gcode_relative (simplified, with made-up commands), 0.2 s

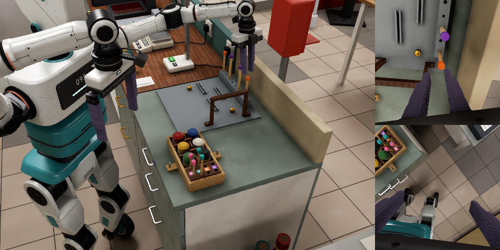R 410 -158 422, 0 0 -100, 0 -100 0, 128. L 527 569 205, 15 -8 -99, 48 88 0, 27. Base. Camera 905 -733 1024, -35 68 -64, 89 45 -1

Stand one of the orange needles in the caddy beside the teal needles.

T2 G91 G1 X0.2 Y8.8 Z-6.1 A-0.2 B-0.4 C0.2 S26.9
